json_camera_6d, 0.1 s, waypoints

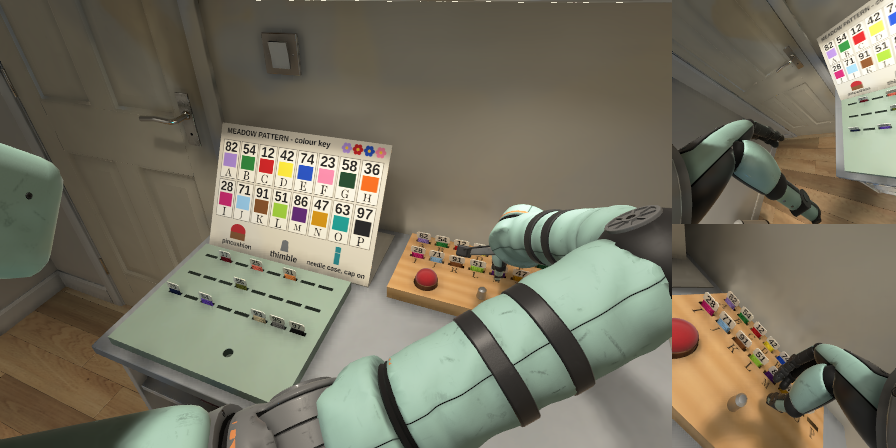R 307 89 783, 8 76 64, 37 -62 69, 13, tips 13 26 104, 20 52 105, 6 52 105. L -437 -5 545, 5 81 59, 36 54 -76, 81, tips 13 10 103, 18 -89 104, 3 -90 105. Base. Camera 639, -5 -80 -59
{"right": {"position": [0.307, 0.089, 0.783], "rotation": [-0.927, -0.177, 0.331, 0.366, -0.625, 0.690], "gripper": 0.013, "thumb": [0.013, 0.026, 0.104], "index": [0.020, 0.052, 0.105], "middle": [0.006, 0.052, 0.105]}, "left": {"position": [-0.437, -0.005, 0.545], "rotation": [0.930, -0.252, 0.267, 0.364, 0.536, -0.762], "gripper": 0.081, "thumb": [0.013, 0.010, 0.103], "index": [0.018, -0.089, 0.104], "middle": [0.003, -0.090, 0.105]}, "base": [0.000, 0.000, 0.000]}

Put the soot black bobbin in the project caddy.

{"right": {"position": [0.279, 0.093, 0.781], "rotation": [-0.929, -0.182, 0.321, 0.360, -0.632, 0.686], "gripper": 0.013, "thumb": [0.012, 0.026, 0.104], "index": [0.020, 0.052, 0.105], "middle": [0.006, 0.052, 0.105]}, "left": {"position": [-0.437, -0.005, 0.545], "rotation": [0.934, -0.247, 0.256, 0.352, 0.535, -0.768], "gripper": 0.081, "thumb": [0.013, 0.010, 0.103], "index": [0.018, -0.089, 0.104], "middle": [0.003, -0.090, 0.105]}, "base": [0.000, 0.000, 0.000]}
